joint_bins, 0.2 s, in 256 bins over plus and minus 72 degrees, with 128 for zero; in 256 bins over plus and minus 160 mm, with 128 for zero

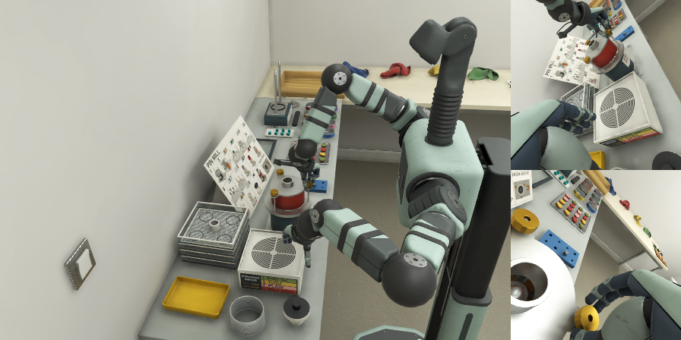R joints 126 0 29 108 64 -33 101, 409 -231 212, -1 0 -100, -33 -94 1, 29, tips 13 19 104, 20 60 105, 5 61 105, -8 34 56. L joints 134 73 54 132 48 -12 -85, 387 202 294, 0 0 -100, -50 87 0, 81, tips 13 11 103, 18 -89 104, 3 -90 105, -11 -90 102. Torso joints 818. Base. Camera 290 1048 1118, 20 -81 -55, -98 -20 -5

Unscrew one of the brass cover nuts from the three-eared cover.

128 128 128 128 128 128 128 70 128 130 128 128 125 128 128 125 128 128 128 128 128 128 128 128 128 128 128 255 128 128 128 128 128 128 128 128 128 128 128 128 128 128 128 128
